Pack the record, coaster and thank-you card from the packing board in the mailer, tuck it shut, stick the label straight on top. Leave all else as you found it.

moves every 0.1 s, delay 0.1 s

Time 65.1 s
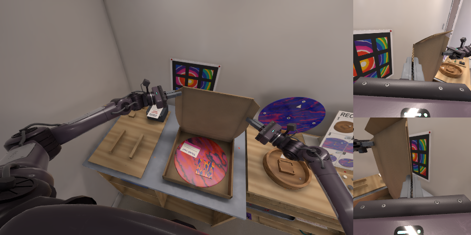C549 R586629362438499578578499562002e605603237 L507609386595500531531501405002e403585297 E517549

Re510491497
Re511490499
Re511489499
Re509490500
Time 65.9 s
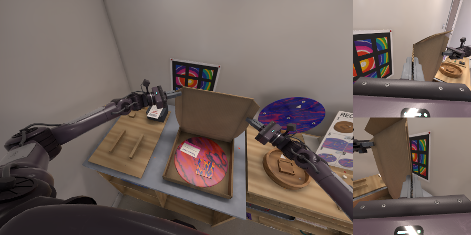C549 R586629362438498578578499562002e614593235 L507609386595499530530501405002e403586297 E517549

R499499499500507499500 L500500499500493500500
R498499498500514500500 L500500498500486500500
R497500497500521500500 L501500496501479499500
R497499498500525500500e494513481 L501500496500474499500
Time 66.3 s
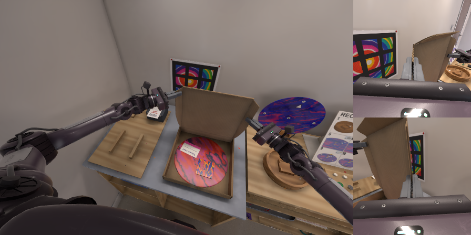C549 R586629361449498586586499551002e615593231 L507609385590499544544501410002e401587294 E517549

R497499498500527500500 L502499496500473499500
R498499500500528500500 L503499498500473499500
R498499501500528500500 L503499498500472499500e520526494
R498499500500527500500 L503499498501472499500
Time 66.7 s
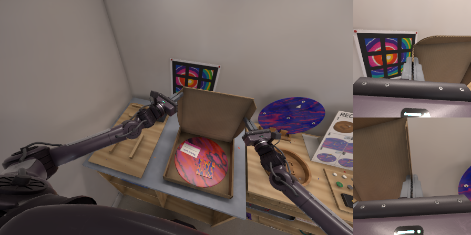C549 R585629361489498599599499511002e611600224 L507609385564499576576501436002e402594287 E517549

R498499500500527500500 L503499498501472499500
R498499500500528500500e459527520 L502499498501472499500
R498499500500528501500 L502499499501472499500
R499499501500527501500 L502499499501472499500
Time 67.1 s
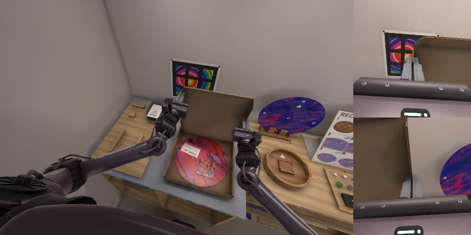C549 R583629362531498595595500469002e596612228 L509609384527499596596500473002e418608285 E517549

R499499501500527501500 L502499500501472499500
R500499500500526501500 L502499499500477499500
R500499499500513501500 L500499499500490499500
R501499497500496500500 L497499499500503500500
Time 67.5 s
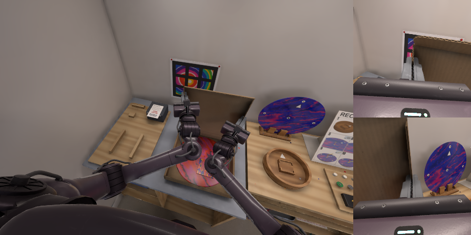C549 R582629362564498577577501436002e572618242 L510609384492499600600500508002e447616284 E517549

R502499496500483500500 L496499498501514500500
R503499496500476500500 L495499498501522500500
R503499497500474499500 L495498499501526500500
R502499498500474499500 L495498500501527501500
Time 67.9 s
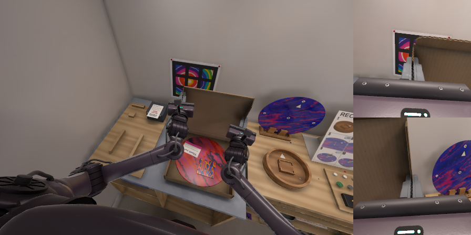C549 R583629362539498592592500461002e585617233 L509609384518499598598499482002e432614284 E517549

R502499499500474499500 L495498500501527501500
R502499498500473499500 L496499500501526501500
R502499498500473499500 L498499499501526501500
R502499497499474499500 L498499499500526501500
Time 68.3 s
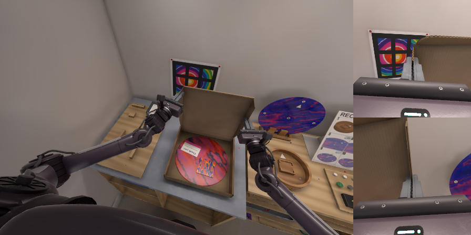C549 R585629362498498600600499502002e605606224 L508609385556498583583501444002e408602285 E517549

R501499497499480500500 L497499498499521501500
R500499497499486500500 L497499497499515501500
R499499496499492500500 L498499497499508500500
L499499496
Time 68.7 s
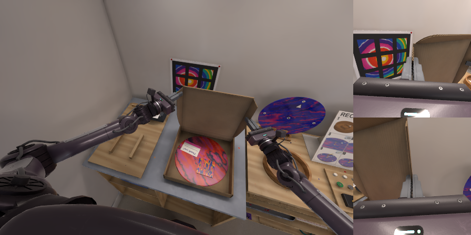C549 R586629361471498596596499529002e613598224 L507609385577499564564501423002e401593287 E517549

R499499497 L499499496500500500500
hold
R499499499500500500518 L500499499500500500518
L500499499
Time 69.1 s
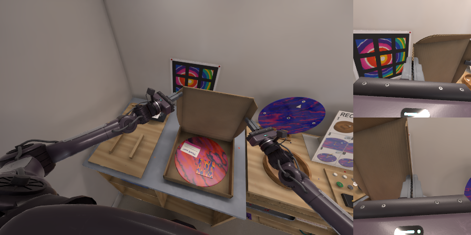C549 R586629361470498595596499530002e613598225 L507609385577499563563501423002e400592288 E517549

hold
hold
hold
hold
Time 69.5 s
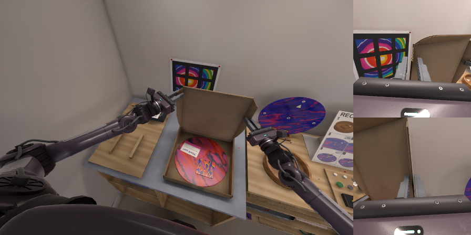C549 R585629361470499595595499530017e613598224 L507609385577499563563501423020e400592288 E517549

R500500498 L499500498
R503500493 L496500496
R506500486 L493499492
R509499480500499500500 L489499488
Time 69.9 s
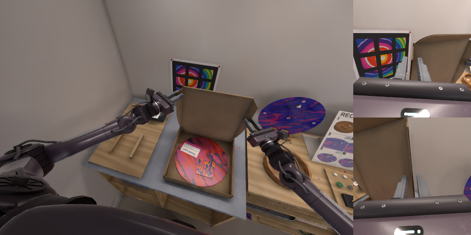C549 R586629359470499596596499530020e614598223 L506609384577499563563501423020e400592287 E517549

R510497478 L487499487
R512490488498497499500 L486501491499500501500
R513482500495495498500 L486502497498502502500
R514477508494494498500 L489506507497505504500
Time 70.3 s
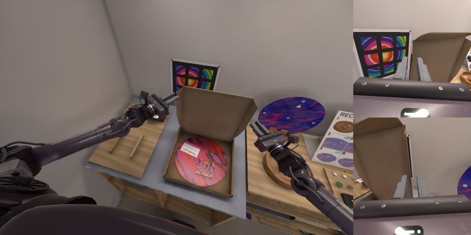C549 R591626354467501594594499533020e618593218 L500609380578500563563501422020e395588285 E517549

R513477509493494498500 L491508516496507506500
R513476509493494498500 L492508519495507507500
R511476508494494498500 L493507517495507506500
R500484507496496498500 L504504508496505504500
